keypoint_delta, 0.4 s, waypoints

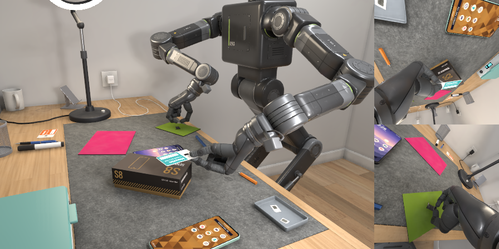R -32 358 1055, -4 100 8, -99 -3 -12, 2, tips 17 34 107, 19 57 108, 7 45 66, -10 41 59, -21 41 54. L 22 287 606, -97 5 25, -7 -99 -8, 0, tips 16 -42 124, 17 -52 125, 6 -45 63, -10 -43 56, -22 -41 51. Camera 377, 0 32 95, 100 -1 0

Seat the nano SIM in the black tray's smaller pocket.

R489513489512499502521501504t500504498i500498499m500499501r500500500l500500500 L500500499500496500501505501t500483493i503519491m500500501r501501501l500500500
